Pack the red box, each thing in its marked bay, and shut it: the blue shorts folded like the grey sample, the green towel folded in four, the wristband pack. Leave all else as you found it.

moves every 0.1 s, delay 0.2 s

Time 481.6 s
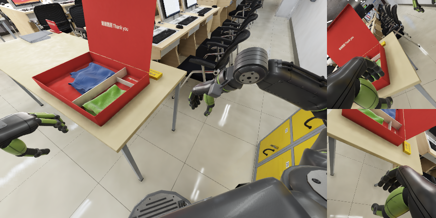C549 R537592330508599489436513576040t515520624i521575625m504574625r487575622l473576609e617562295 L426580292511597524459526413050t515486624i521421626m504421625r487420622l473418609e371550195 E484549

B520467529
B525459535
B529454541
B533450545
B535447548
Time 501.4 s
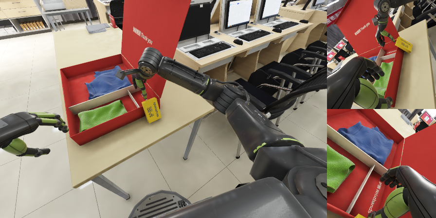C549 R475601367500600500448500585076t515500625i521592625m504591625r488590622l473590609e558575327 L427580292511597524459526413050t515486624i521421626m504421625r487420622l473418609e373550195 E484549

Rt500500499m500501500
R501498499t500499500i500504500m500504500r500503500l500504498 L502499500t500501500i500499500m500499500r500499500l500499500
R502495498 L505500504500502500500
R503490496t500493500i500509500m500509500r500509500l500507497 L509501508499504501500t500504500i500496500m500496500r500496500l500496500
R505485493t500492500i500508500m500508500r500509500 L514502513499506501500l500497500
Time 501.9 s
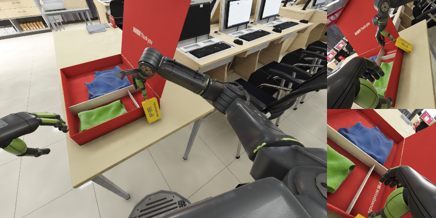C549 R475601367500600500448500585073t515502625i521590625m504590625r488591622l473591609e558575327 L427580292511597524459526413050t515486624i521421626m504421625r487420622l473417609e373550196 E484549

R507481491t500493500i500507500m500507500r500508500l499507497 L518503517499507501500t500506500i500494500m500494500r500494500l500495500
R509481488t500489496i500511497m500512498r500512498l499512494 L520505519498508501500
R512483484t500493498i500507498m500508499r500508499l499508496 L522505519498509502500t500505500i500495500m500495500r500495500
R515487480t500492497i500508497m500508498r500508497l499509495 L524505518500509503500l500498499
R518490477t500494497i500505497m500505498r500505498l500504497 L524504517501507504500t500504500i500496500m500496500r500497500l500497499
